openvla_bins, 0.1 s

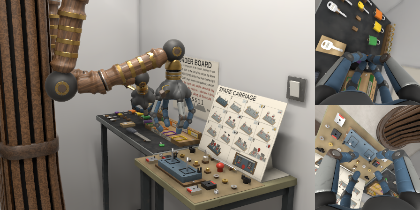R 58 78 1488, 0 97 23, -38 -21 90, 78, tips 0 -49 179, 49 0 179, 0 48 179, -48 0 179. L -68 28 2154, 4 56 83, -16 -81 56, 9, tips 0 12 178, 16 0 178, 0 -17 178, -16 0 178. Base. Camera 598, 0 -97 -23

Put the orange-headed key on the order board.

128 128 128 128 128 128 102 128 128 128 128 128 128 128 128 128 128 128 128 132 127 125 137 138 134 0 128 128 128 128 128 128 128 128 128 128 128 128 128 128 128
